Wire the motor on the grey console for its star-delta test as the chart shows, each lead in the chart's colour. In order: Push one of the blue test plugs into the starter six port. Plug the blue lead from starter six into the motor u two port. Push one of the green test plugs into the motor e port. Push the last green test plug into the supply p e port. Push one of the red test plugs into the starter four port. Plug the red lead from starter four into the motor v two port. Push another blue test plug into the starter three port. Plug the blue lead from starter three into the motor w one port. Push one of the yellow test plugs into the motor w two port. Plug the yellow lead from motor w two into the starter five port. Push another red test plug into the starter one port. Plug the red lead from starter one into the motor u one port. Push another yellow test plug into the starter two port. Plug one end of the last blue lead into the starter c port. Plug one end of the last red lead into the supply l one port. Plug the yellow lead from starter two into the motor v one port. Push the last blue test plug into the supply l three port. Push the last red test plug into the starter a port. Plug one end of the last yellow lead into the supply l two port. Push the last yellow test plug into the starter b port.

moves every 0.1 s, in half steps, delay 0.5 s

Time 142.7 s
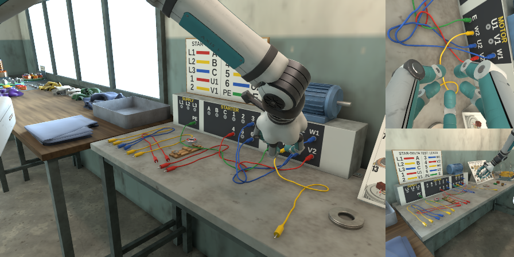C518 R554567416520571567598492479030t500478647i522493647m513519647r487518647l479493647e455468374

R487552430456446501500
R489540449471466504500
R493520471483484503500
hold
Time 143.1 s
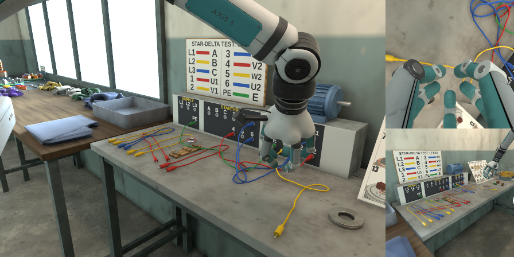C518 R551572397507594533586477546030t500478647i522493647m513519647r487518647l479493647e455468375

R497498498
hold
R497502498
R493518495500498500500
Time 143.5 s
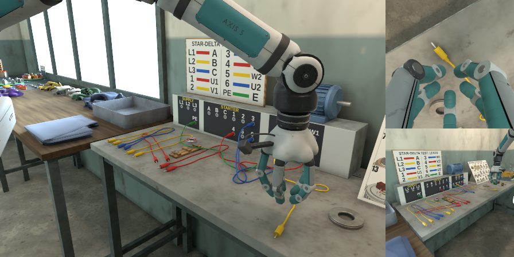C518 R549583381500600503559498581029t500478647i522493647m513519647r487518647l479493647e458473377

R488536492
R486550488501498498500
R486554488501498498500
R491544492
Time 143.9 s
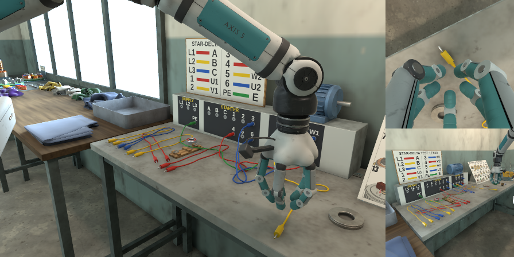C518 R548584380500600500557501582029t500478647i522493647m513519647r487518647l479493647e458474377

R497530498
R497524501
R497518501
R498510499
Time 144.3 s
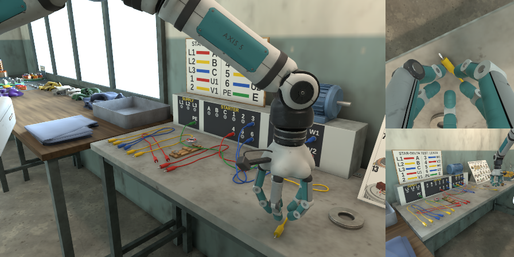C518 R547591379500600500556500583029t500478647i522493647m513519647r487518647l479493647e459476376

R498504499
R497502501
Rt500499500
Rt500500499i499500500m500499500r501499500l501500500
